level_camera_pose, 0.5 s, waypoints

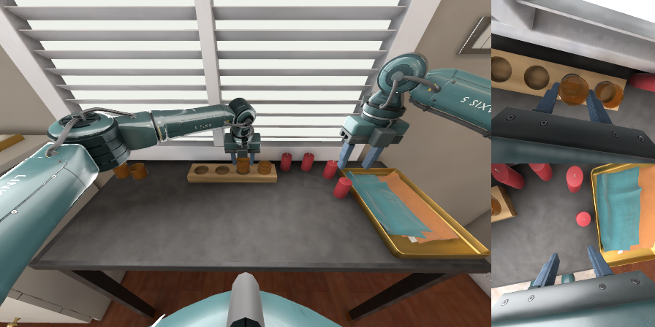R 282 262 335, 0 100 1, 100 0 -1, 55. L -9 359 472, 1 96 28, 100 -1 -1, 50. Base. Head 0 38. Camera 435, 0 62 79, 100 0 0
R571566334500600501600500499055 L498590368501596528600499499050 B500500500 E500500

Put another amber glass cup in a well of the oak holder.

R571566334500600500600500500055 L498591368501596528600499499046 E499500
